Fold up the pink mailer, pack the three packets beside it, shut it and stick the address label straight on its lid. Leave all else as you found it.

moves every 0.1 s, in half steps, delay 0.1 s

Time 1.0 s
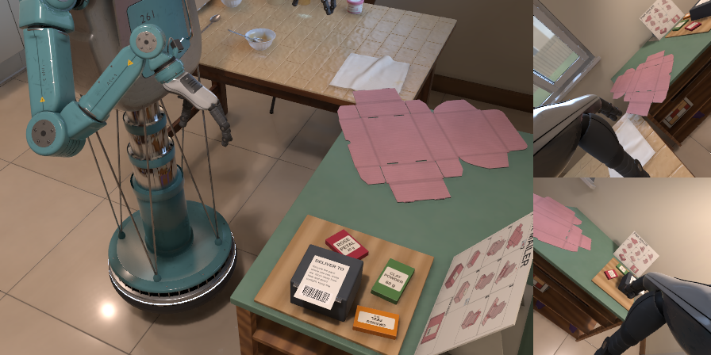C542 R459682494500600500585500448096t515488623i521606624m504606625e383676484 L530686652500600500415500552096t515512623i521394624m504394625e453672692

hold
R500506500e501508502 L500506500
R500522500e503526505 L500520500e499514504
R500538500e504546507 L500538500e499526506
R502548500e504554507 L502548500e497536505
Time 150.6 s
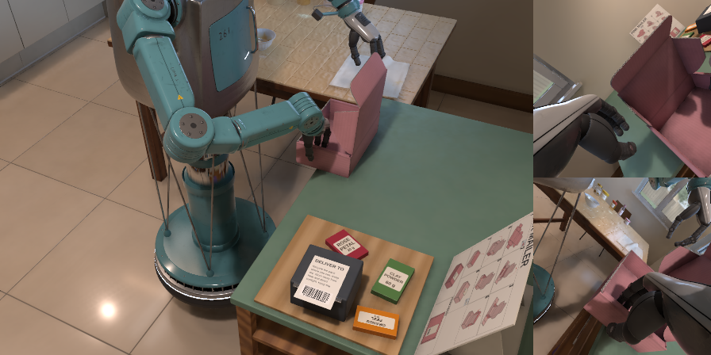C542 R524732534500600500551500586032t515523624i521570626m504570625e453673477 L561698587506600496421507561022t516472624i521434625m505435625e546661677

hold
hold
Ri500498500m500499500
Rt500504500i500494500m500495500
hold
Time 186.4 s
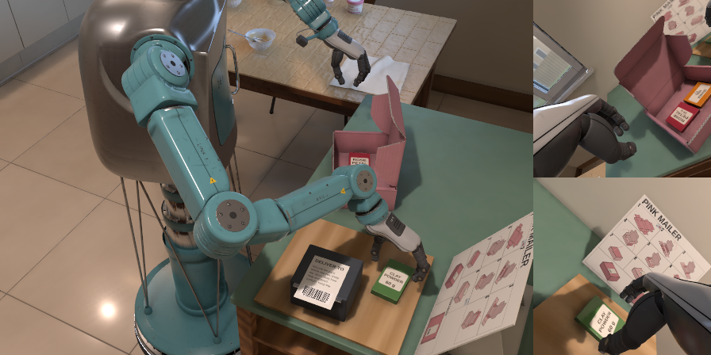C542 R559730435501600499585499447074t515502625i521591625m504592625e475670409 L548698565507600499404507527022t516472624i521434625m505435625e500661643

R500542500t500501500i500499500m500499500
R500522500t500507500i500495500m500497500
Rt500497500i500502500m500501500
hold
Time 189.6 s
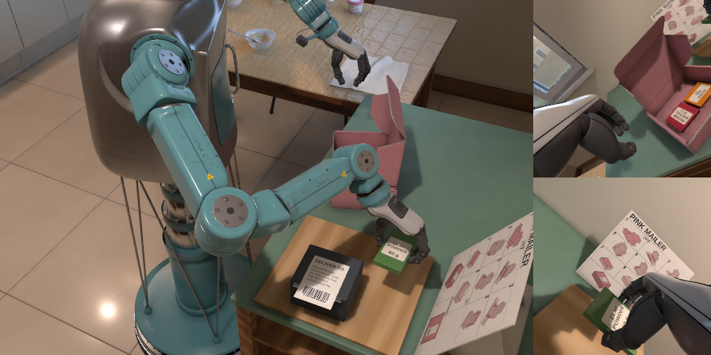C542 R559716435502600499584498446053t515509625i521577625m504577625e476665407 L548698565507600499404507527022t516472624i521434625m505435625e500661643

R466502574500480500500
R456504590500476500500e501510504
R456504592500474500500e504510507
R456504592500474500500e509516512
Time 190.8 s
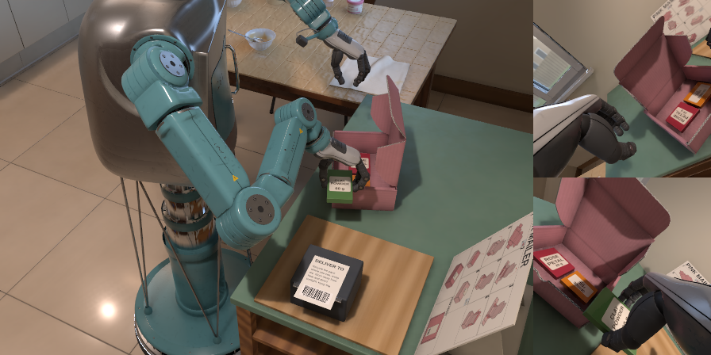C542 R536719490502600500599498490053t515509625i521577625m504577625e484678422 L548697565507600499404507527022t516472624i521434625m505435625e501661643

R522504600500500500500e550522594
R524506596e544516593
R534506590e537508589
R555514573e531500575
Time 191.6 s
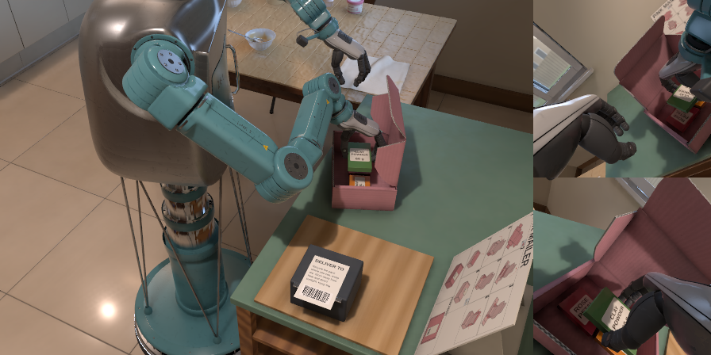C542 R553726521501600500599499490053t515509625i521577625m504577625e501682455 L548698565507600499404507527022t516472624i521434625m505435625e500661643

R505554497
R505544497
R500532498
R500516500
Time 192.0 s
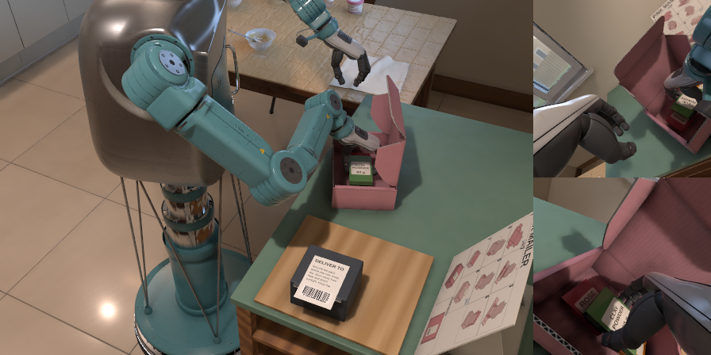C542 R554736521501600500599499490053t515509625i521577625m504577625e498686456 L548698565507600499404507527022t516472624i521434625m505435625e500661643

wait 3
Rt501509500i499495500m500497500
Rt500499500i500499500m500499500
R500498500i500501500m500501500
R500494500t500499500i500502500m500502500
R498472500t500499500i500502500m500503500
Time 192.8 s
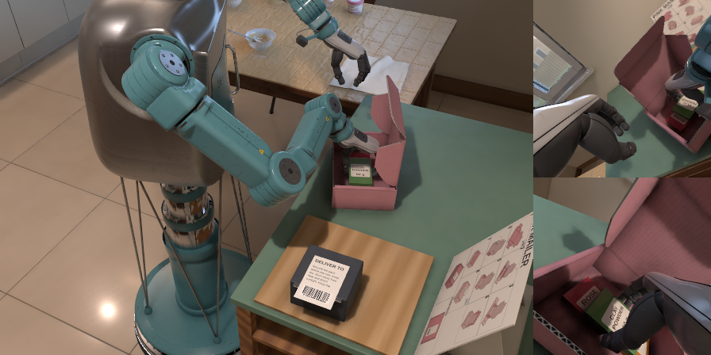C542 R554737521502600500599498490056t515507624i521577625m504578625e497686456 L548698565507600499404507527022t516472624i521434625m505435625e500661643

R496448499t500498500i500503500m500503500e514482491
R494436501t500494500i500510500m500510500e518478492
R488438499t500496500i500510500e514482491
R456450485t500499500e497494477
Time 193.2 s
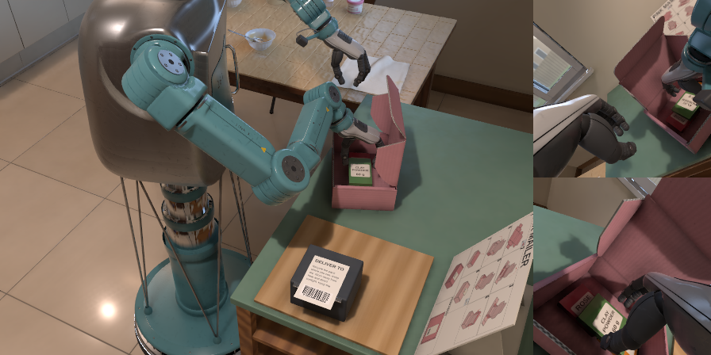C542 R553728521502600500599498490062t515505625i521582625m504582625e500684455 L548698565507600499404507527022t516472624i521434625m505435625e500661643

R423466469e481506459
R422478447
R442484425
R461490406
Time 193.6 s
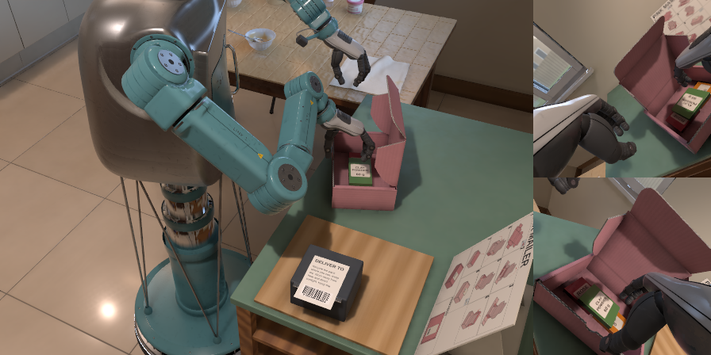C542 R540720515502600500599498490071t515503625i521589625m504589625e497684446 L548698565507600498404507527022t516472624i521434625m505435625e500661643

R471492397e456478401
R474492393e450468400
R478492400e446464409
R486496437
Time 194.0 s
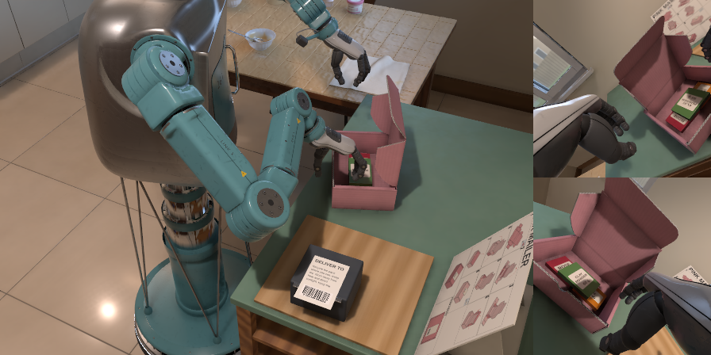C542 R533717491502600500599498490070t515504625i521589625m504589625e484678421 L548698565507600498404507527022t516472624i521434625m505435625e500661643

hold
hold
hold
hold
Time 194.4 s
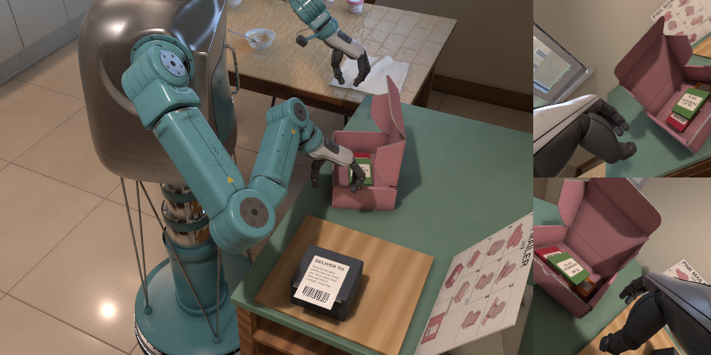C542 R531717485502600500599498490070t515504625i521589625m504589625e482677418 L548698565507600499404507527022t516472624i521434625m505435625e500661643

Re486520509
Re471542518
Re465552525
Re464552531
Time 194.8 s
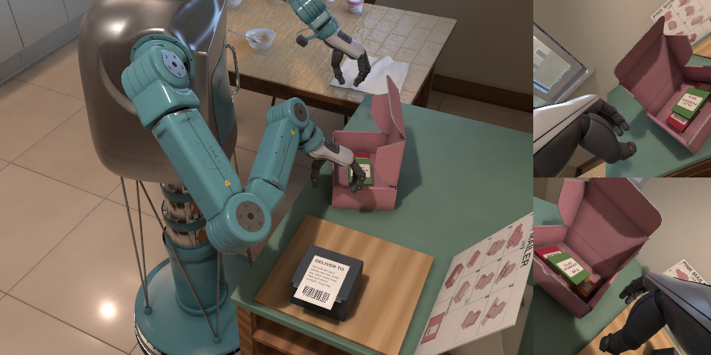C542 R531717485501600500599499490070t515504625i521589625m504589625e479681420 L548698565507600499404507527022t516472624i521434625m505435625e500661643

Re461552534
Re462550538
Re461548544
Re460544546 Lt500503500i500498500m499498500
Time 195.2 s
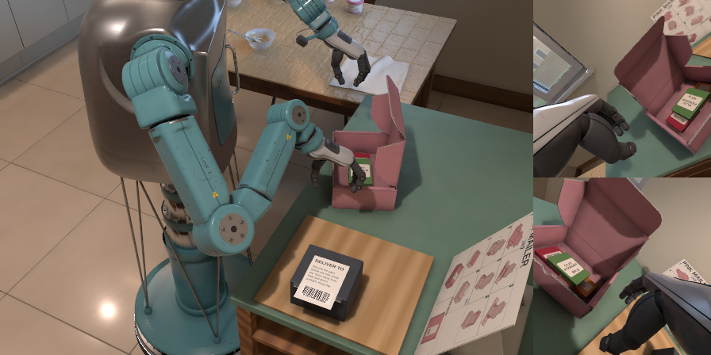C542 R531717485501600500599499490070t515504625i521589625m504589625e471692427 L548698565507600499404507527022t516472624i521434625m505435625e500661643

R499498496510494502500e463524518 Lt500508500i500492500m499492500
R496494489523488506500 Lt500511500i500489500m500489500
R495492485532484505500 Lm500491500
R495492486536486504500
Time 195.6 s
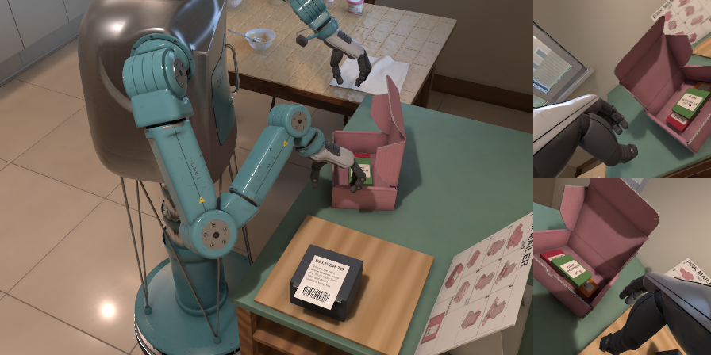C542 R531716484498599511600502496071t515504625i521589625m504589625e461696428 L548698565507600499404507527038t515480624i521426625m504426625e500661643

R495494488536488502500
R495496488537492499500
R495498488538496497500
R496500489538500495500
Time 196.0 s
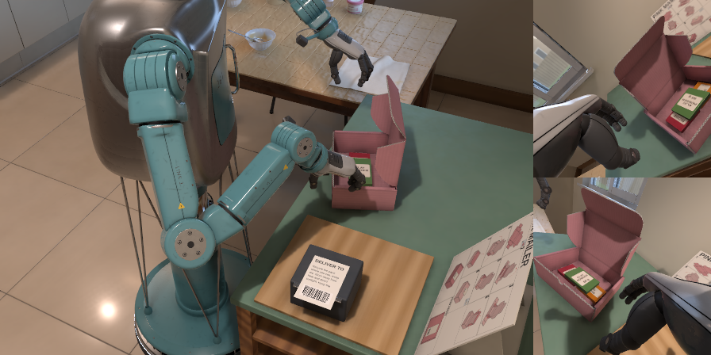C542 R530715483496594534600503504071t515504625i521589625m504589625e454693422 L548698565507600498404507527044t515483624i521423625m504423625e500661643

R496500491539502493500
R494502492537506492500
R493504496537508490500
R495504497535510490500
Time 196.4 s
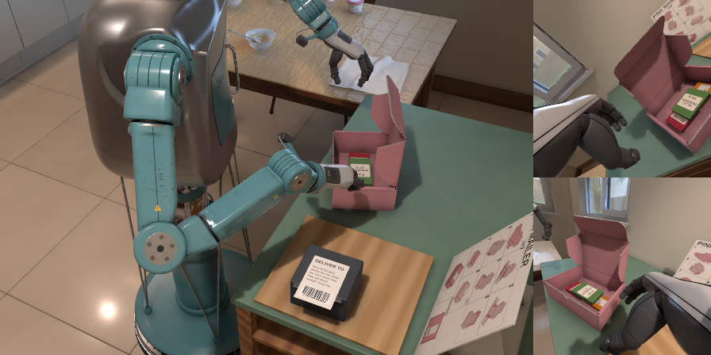C542 R529714482500581559600497503071t515504625i521589625m504589625e442690418 L548698565507600498404507527044t515483624i521423625m504423625e500661643

R494504499535514490500
R494504501533516489500
R494504501533516489500
R493504503531518489500
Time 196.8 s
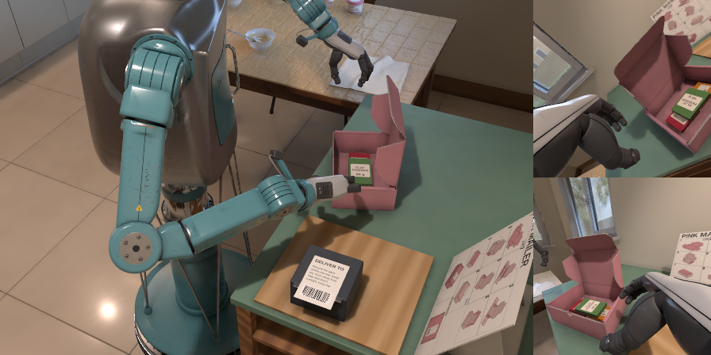C542 R528714482512562577599490492071t515504625i521589625m504589625e431691419 L548698565507600498404507527044t515483624i521423625m504423625e500661643

R493504503529522488500e458514531
R495504505528524488500
R495506511526526488500
R496508518526526488500
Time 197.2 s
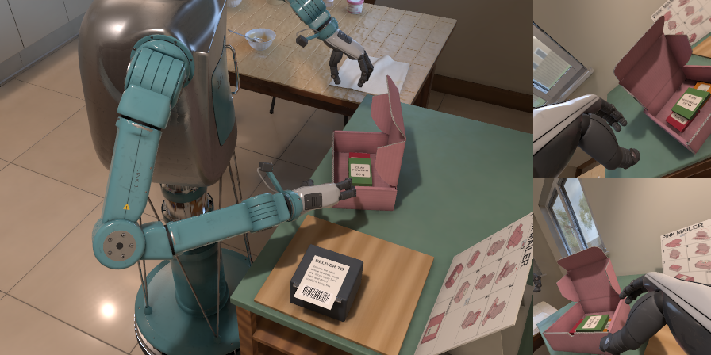C542 R528714483532540586595485472071t515504625i521589625m504589625e421693427 L548698565507600499404507527044t515483624i521423625m504423625e501661643

R495512519526526488500
R496514518522528487500 L500498498
R496516518518530484500 L511474480499500496500
R496514526517530481500 L522444460498500491500
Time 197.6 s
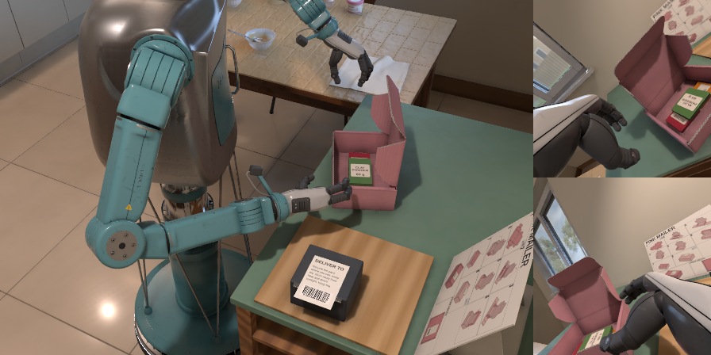C542 R527716487550524584587483453071t515504625i521589625m504589625e422692425 L548697565507600499404507527044t515483624i521423625m504423625e501661643

R497514530508532483500 L529428447496500489500
R499516531501534486500 L530424441496500489500
R502516533496532489500 L530424443496500489500
R509516541494528492500 L530426443497500487500
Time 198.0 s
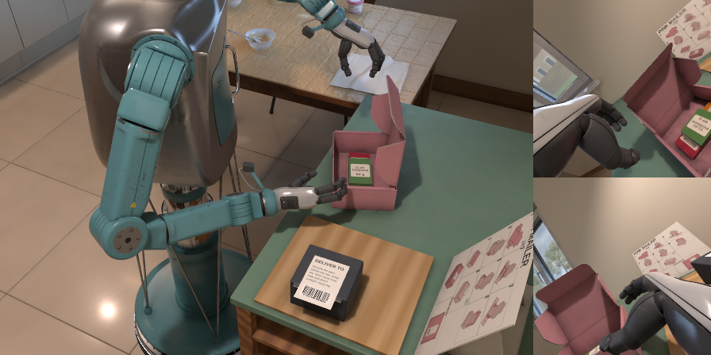C542 R528718492570511570570477433071t515504625i521589625m504589625e419700439 L554684555514599496405514527044t515483624i521423625m504423625e511660633

R525520557495520497500 L525450430496500489500e547482433
R544524576e551530572 L516478413497500493500e544490418
R539522561e554522540 L512494404499500496500e540498409
R523518526e532510514 L513498402499500496500e532500409
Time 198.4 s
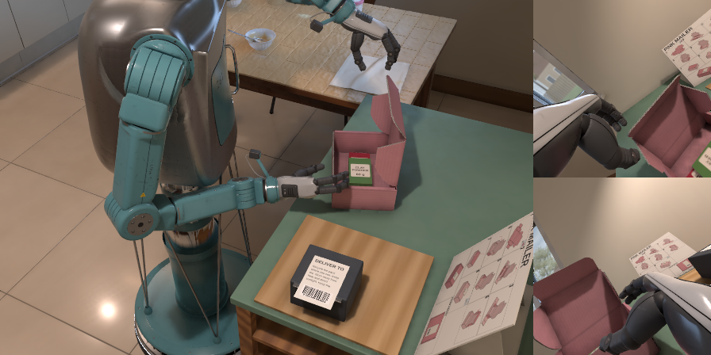C542 R533723504580510559559472424071t515504625i521589625m504589625e424707457 L559673540521598494406522526044t515483624i521423625m504423625e521657617

R509516506e516504504 L536492428499500496500
R505514503e512502501 L565486460
R505522503e514502501 L574512485
R504530501 L561548494
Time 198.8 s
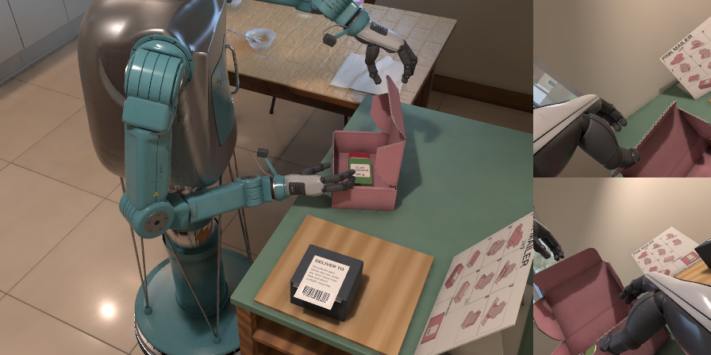C542 R536726508580510559559473424071t515504625i521589625m504589625e429708459 L567671524523597494406523526044t515483624i521423625m504423625e527655602

R500526498 L510556502
Rm498499500 L451544507
L421538512
Rm496497500 L415540511
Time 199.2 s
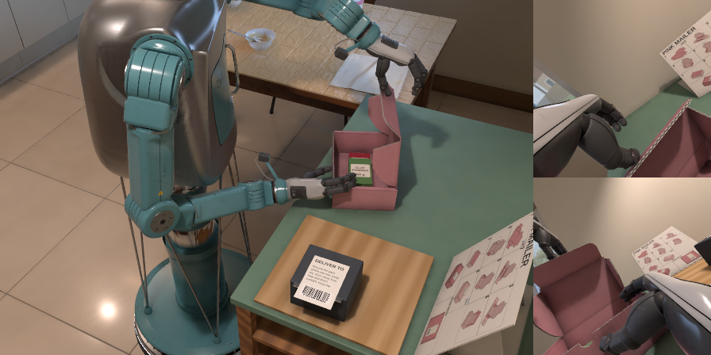C542 R537729508580509559558470424072t515504625i521589625m508592625e432708459 L569680524523597494407524526044t515483624i521423625m504423625e525660603

Rm495496500 L420546510500500500500t499502500e482532516
L424554509e480532514
Rm494495501 L431562506t499504501e479538511
L439568506
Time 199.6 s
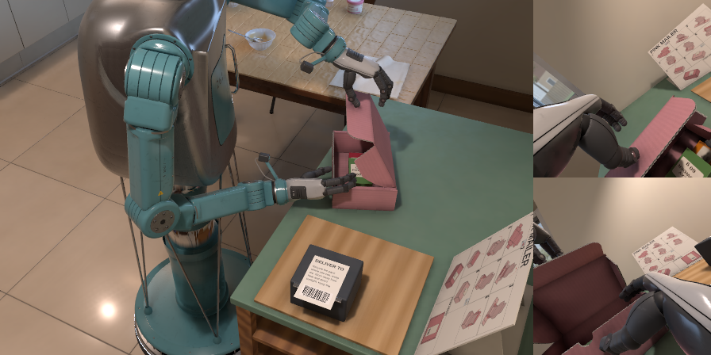C542 R537729508580510559559470425072t515504625i521589625m508592625e432708459 L550691526524597493407525526043t515481624i521423625m504423625e520670607

Rm493494501 L460566505500500498500t499504501
Rm493494500 L483556502499500496500
Rm493494500 L509550498499500496500
Rm493494500 L525548498t500502500
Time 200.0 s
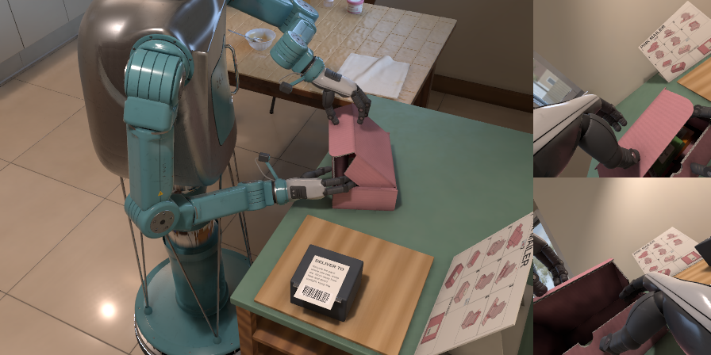C542 R537729508581510559558470425071t515504625i521589625m507591626e432709459 L543702527526596493407527526045t515484625i521423625m504423625e516676609

Rm493494500 L525534498
Rm493494499
Rm493494499 Lt501499500
Lt501497500i500502500
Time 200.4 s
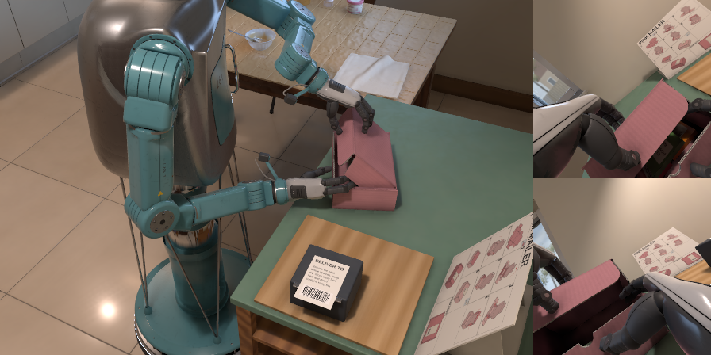C542 R537729508581510559558469425071t515504625i521589625m505590625e432709459 L546708526526596493407527526048t514486625i521422625m504423625e514677609

Rm493494500 Lt501493499i500504500m500502500
L508506500500500498500t501492499
L510508500499500498500i500505499
L513510499499500498500
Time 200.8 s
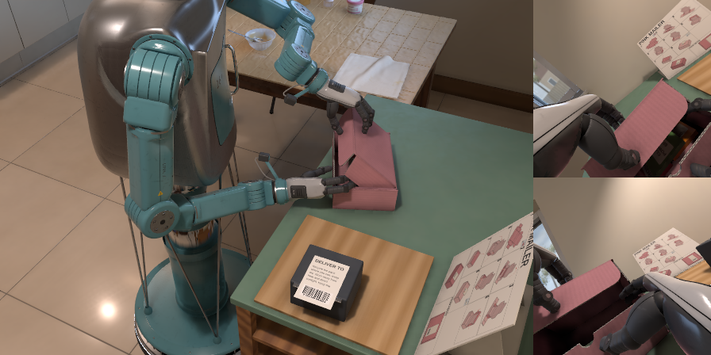C542 R537728508581509559558469425071t515504625i521589625m504589625e432709459 L546708526527596492408528526046t515484624i521423625m504424625e514677609

L515510499501500496500
Rm494494500 L516508500501500496500
L516506500e503494503
L518504500499500498500e503492503
